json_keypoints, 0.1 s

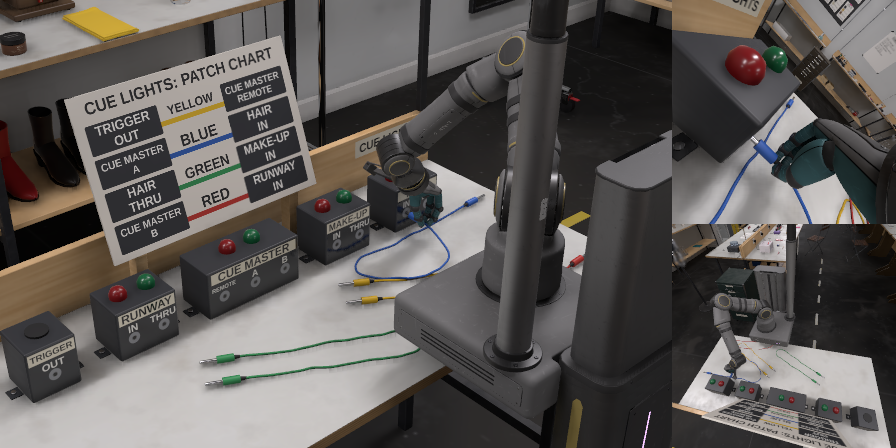R 424 -138 42, 3 3 -100, -1 -100 -3, 2, tips 11 34 103, 17 48 105, 3 48 104. Base. Camera -844 1182 1120, 65 -56 -51, -65 -76 0
{"arm": {"points": [420.2, -141.2, 161.7, 424.1, -126.7, 42.2, 423.8, -148.4, 41.5], "thumb": [10.6, 33.7, 103.1], "index": [17.2, 48.3, 105.1], "middle": [3.4, 47.9, 104.3]}, "base": [0.0, 0.0, 0.000]}

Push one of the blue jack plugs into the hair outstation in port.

{"arm": {"points": [436.5, -141.2, 162.0, 441.3, -127.4, 42.5, 441.1, -147.4, 41.8], "thumb": [14.6, 45.7, 99.1], "index": [16.8, 39.3, 102.1], "middle": [3.4, 44.8, 103.3]}, "base": [0.1, 0.0, 0.000]}
